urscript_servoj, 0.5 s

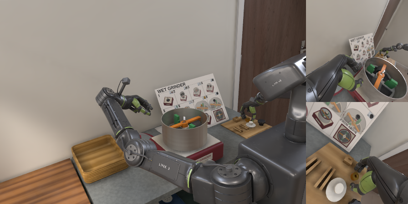R joints 97 63 -116 66 101 -37 0, 585 -502 26, -1 0 -100, 100 -1 -1, 42, tips 15 19 124, 23 75 125, 6 76 125, -10 40 66, -22 39 60. L joints 82 20 -28 40 90 -94 1, 616 135 262, -41 -62 -67, -84 55 1, 27, tips 15 -26 124, 24 -67 126, 6 -67 125, -10 -40 66, -21 -39 60. Torso joints 314. Base. Camera -290 590 748, 81 -43 -40, -50 -86 -8
servoj([1.6951, 1.1079, -2.0196, 1.1454, 1.7611, -0.6521, 0.0071]) # right
rq_move(144) # right
set_thumb([0.015, 0.019, 0.124]) # right
set_index([0.023, 0.075, 0.125]) # right
set_middle([0.006, 0.076, 0.125]) # right
set_ring([-0.010, 0.040, 0.066]) # right
set_little([-0.022, 0.039, 0.060]) # right
servoj([1.4332, 0.3449, -0.4860, 0.6948, 1.5638, -1.6342, 0.0178]) # left
rq_move(184) # left
set_thumb([0.015, -0.026, 0.124]) # left
set_index([0.024, -0.067, 0.126]) # left
set_middle([0.006, -0.067, 0.125]) # left
set_ring([-0.010, -0.040, 0.066]) # left
set_little([-0.021, -0.039, 0.060]) # left
set_torso([0.314])
set_base([0.000, 0.000, 0.0000])

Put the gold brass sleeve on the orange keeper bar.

servoj([1.6910, 1.1069, -2.0185, 1.1433, 1.7624, -0.6493, 0.0055]) # right
rq_move(168) # right
set_thumb([0.015, 0.023, 0.124]) # right
set_index([0.023, 0.071, 0.125]) # right
set_middle([0.006, 0.072, 0.125]) # right
set_little([-0.021, 0.039, 0.060]) # right
set_index([0.024, -0.068, 0.126]) # left
set_ring([-0.010, -0.040, 0.065]) # left
set_base([0.000, 0.000, 0.0002])
